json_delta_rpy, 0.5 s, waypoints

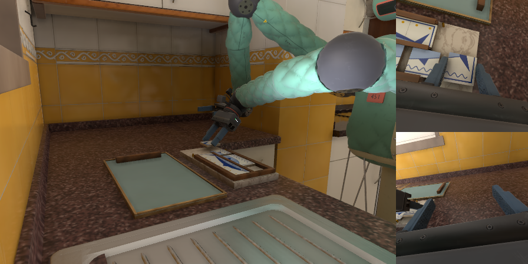R 586 -507 1039, 99 12 -1, 12 -99 7, 110. L 679 -300 961, 69 3 -73, 4 -100 0, 54. Camera 1122 552 1189, -41 -89 -20, -91 42 0

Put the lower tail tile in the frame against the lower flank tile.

{"right": {"position": {"x": -0.2, "y": -0.3, "z": 0.0}, "rotation": {"roll": -0.1, "pitch": 0.0, "yaw": 0.0}}, "left": {"position": {"x": 0.0, "y": -1.2, "z": -4.3}, "rotation": {"roll": 0.0, "pitch": 0.1, "yaw": -0.1}, "grip": 0.40}}
